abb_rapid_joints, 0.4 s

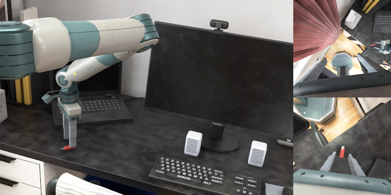R joints 82 69 -122 105 -106 53 -50, 463 -480 39, 0 0 -100, 100 4 0, 51. L joints 123 6 -105 96 -58 77 -99, 517 -72 460, 0 0 -100, 0 -100 0, 128. Torso joints 774. Camera -749 -136 851, 79 -43 -44, -44 -89 7
T_ROB_R: MoveAbsJ [81.7,69.1,-122.3,105.0,-106.0,52.8,-50.3], vmax, fine, tool0;
T_ROB_R: g_MoveTo 51.2;
T_ROB_L: MoveAbsJ [122.6,6.2,-105.4,95.8,-58.1,77.1,-98.6], vmax, fine, tool0;
T_ROB_L: g_MoveTo 128.0;
Set_torso [774.5];

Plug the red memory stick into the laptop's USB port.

T_ROB_R: MoveAbsJ [78.7,67.3,-122.4,102.3,-106.9,49.8,-50.0], vmax, fine, tool0;
